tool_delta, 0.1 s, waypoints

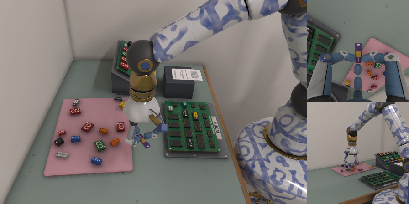R -6 512 472, 0 100 0, -100 0 -6, 20, tips 0 -15 133, 15 10 131, -18 10 133. Base. Camera 594, 4 63 78, 100 -6 0

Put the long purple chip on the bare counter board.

R474413497502501529485t500503498i498497499m499500500 B500499500
